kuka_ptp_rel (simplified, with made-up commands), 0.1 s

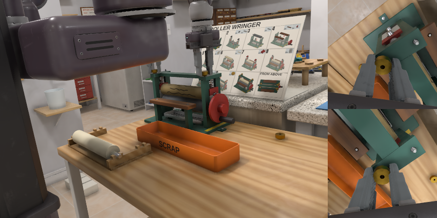R joints -17 30 42 71 1 37 145, 472 -57 202, 0 1 -100, 78 -62 -1, 24. L joints 0 41 25 78 0 38 -145, 512 189 202, -1 0 -100, 57 -82 -1, 24. Torso joints 863. Base. Camera -281 -523 324, 73 63 -26, 63 -77 -10

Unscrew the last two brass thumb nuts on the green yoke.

R: PTP_REL {A1 -0.12, A2 -0.27, A3 0.15, A4 0.31, A5 -0.22, A6 -0.36, A7 -7.22}
R: GRIP(0.0)
L: PTP_REL {A1 -0.01, A2 -0.30, A3 0.15, A4 0.27, A5 -0.15, A6 -0.25, A7 7.65}
L: GRIP(0.0)
